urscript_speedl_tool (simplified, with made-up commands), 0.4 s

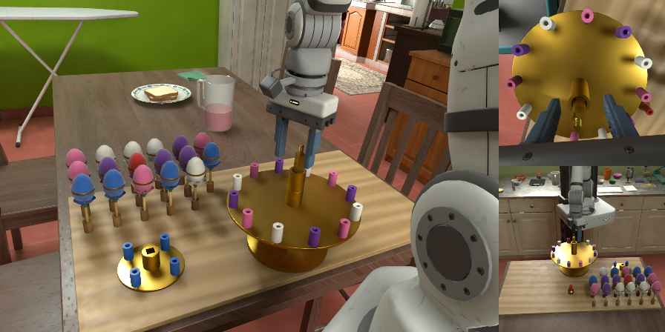R 103 307 593, 0 100 0, -78 0 63, 52. Base. Camera 535, 3 49 87, 100 -7 0

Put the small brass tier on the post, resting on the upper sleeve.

speedl(in_tool([0.127, 0.059, 0.031, 0.00, -0.01, -0.33]), a=5)
rq_move(135)
set_base([0.000, 0.000, 0.000])
